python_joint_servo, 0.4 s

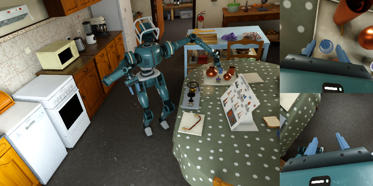R joints 55 62 -29 116 -104 103 26, 457 -317 269, 36 9 -93, 24 -97 0, 60. L joints 38 102 -81 73 -75 33 24, 259 760 48, 22 30 -93, 80 -61 0, 66. Torso joints 362. Base. Camera 1758 -658 1146, -80 23 -56, 36 92 -14
right.servo_j([0.951, 1.086, -0.508, 2.018, -1.812, 1.793, 0.448])
right.gripper.move(0.060)
left.servo_j([0.659, 1.776, -1.421, 1.275, -1.317, 0.570, 0.427])
left.gripper.move(0.066)
torso.move(0.362)
base.move(0.000, 0.000, 0.000)

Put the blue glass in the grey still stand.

left.servo_j([0.655, 1.770, -1.429, 1.272, -1.312, 0.557, 0.425])
left.gripper.move(0.063)
